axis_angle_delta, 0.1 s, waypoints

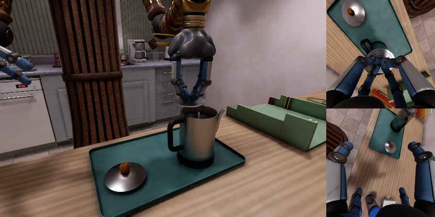R 659 -189 250, 8 62 -78, 96 -25 -10, 195, tips 0 -110 179, 109 0 179, 0 109 179, -109 0 179. L 704 290 216, -1 0 -100, -95 -32 1, 11, tips 0 15 178, 15 0 178, 0 -16 178, -15 0 178. Camera 1147 48 363, -88 31 -36, 33 94 0

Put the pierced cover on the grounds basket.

right position: -0.1 -0.1 0.0; rotation: 0.48 -0.83 0.27 0.1
left position: 2.7 2.1 -1.2; rotation: 0.33 -0.94 0.12 0.4; gripper: 0.0; thumb: 0.0 -1.0 -0.6; index: -1.7 0.0 -1.0; middle: 0.0 1.5 -0.9; ring: 1.5 0.0 -0.9
